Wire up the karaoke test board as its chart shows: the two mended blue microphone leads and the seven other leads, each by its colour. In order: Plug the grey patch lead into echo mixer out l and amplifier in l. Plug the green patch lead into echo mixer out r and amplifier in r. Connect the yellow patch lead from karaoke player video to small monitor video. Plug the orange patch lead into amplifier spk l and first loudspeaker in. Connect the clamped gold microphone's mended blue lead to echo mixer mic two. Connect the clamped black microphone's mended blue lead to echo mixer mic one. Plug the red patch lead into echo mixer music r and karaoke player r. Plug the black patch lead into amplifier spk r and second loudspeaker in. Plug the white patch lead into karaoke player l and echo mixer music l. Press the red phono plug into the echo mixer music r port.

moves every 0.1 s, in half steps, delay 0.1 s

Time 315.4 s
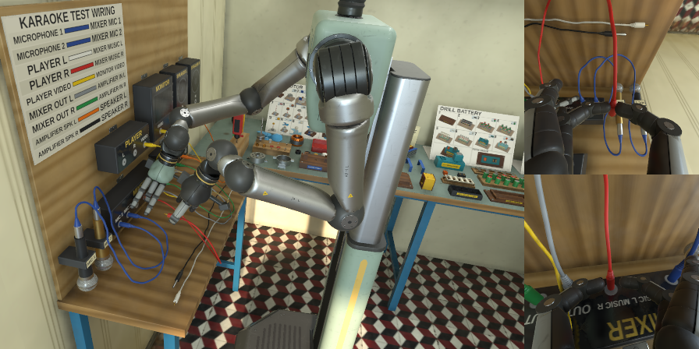C529 R424674513464593489490485402019t500481628i523601631m500518631r477602630e500603580 L456648456450587506481495402005t500514630i523423645m500491632r477423645e564626446

R514508497
R511506500t500498502
hold
hold
Rt500501500m500498500
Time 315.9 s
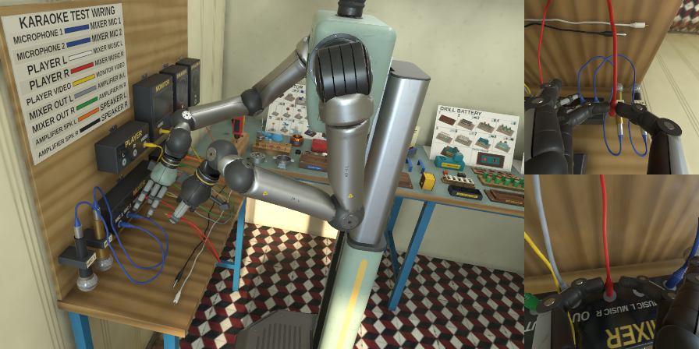C529 R426675512464593490490485402019t500480629i523602629m500517630r477603629e501604580 L456648456450587506481495402005t500514630i523423645m500491632r477423645e564626446

Rt500505500m500495500
Rt500505500
Rt500505500m500495500
Rt500504500m500495500
Rt500503500m500495500
Rt500501500m500495500
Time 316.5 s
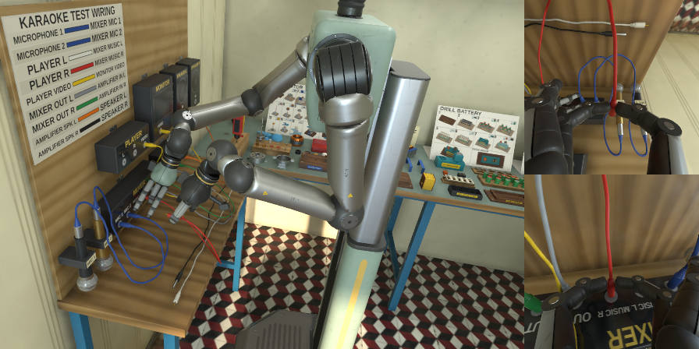C529 R426676512464593490490485402008t500486629i523602629m500511631r477603629e501604580 L456648456450587506481495402005t500514630i523423645m500491632r477423645e564626446

Rt500502498i500499501m500496497r500499501
Rt500508494i500495504m500487491r500496503
Rt500513490i500494505m500480484r500494505
Rt500515489i500494505m500478483r500494505
R497496500t500515491i500494505m500478484r500494505
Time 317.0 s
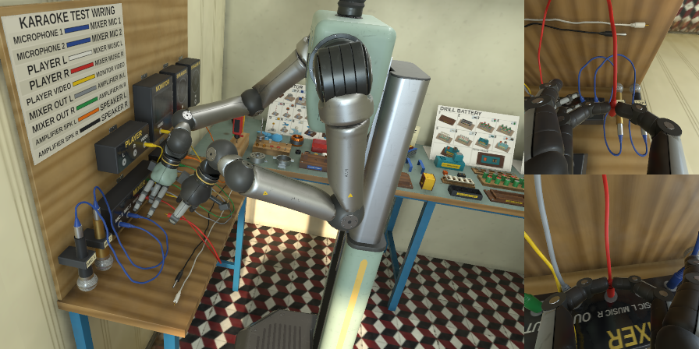C529 R426676512464593489490485402002t500487628i523599632m500507629r477599632e502604580 L456648456450587506481495402005t500514630i523423645m500491632r477423645e564626446

R496494502t500514492i500494505m500479486r500494505
R493492502t500511495i500493505m500483490r500493505
R489494503t500512493i500493504m500480487r500494504
R486494503t500514491i500495503m500478484
R483496504t500516490i500494503m500476482r500496502
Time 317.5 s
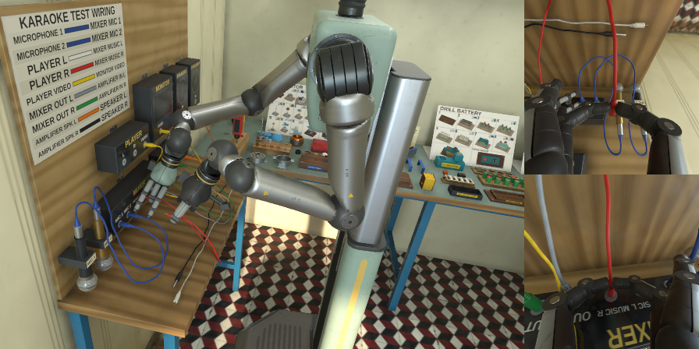C529 R426675512464593489490485402002t500488628i523589640m500507629r477590639e501604580 L456648456450587506481495402005t500514630i523423645m500491632r477423645e564626446

R480496504t500517489i500493504m500475480r500496502
R479496505r500496502
R485496502i500495502r500495502
R486494503
Ri500498501r500495502
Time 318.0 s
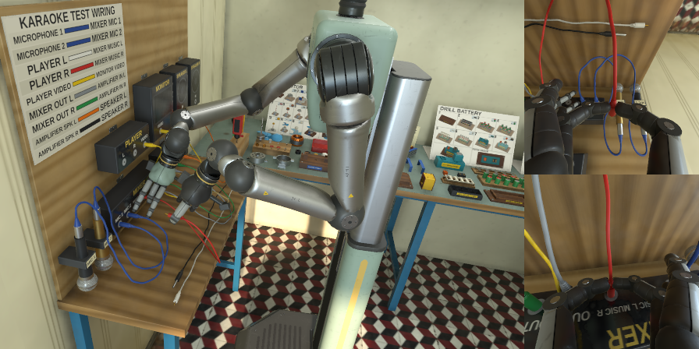C529 R425676512464593490490485402001t500489627i523581644m500507629r477584643e500603579 L456648456450587506481495402005t500514630i523423645m500491632r477423645e564626446

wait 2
R490496502
R494496503i500499500m500475481r500499501
R499498501t500511493i500505497m500482487r500505498
R501498501t500501499i500514492m500497497r500516491
R501498501t500493502i500518489m500508501r500520488
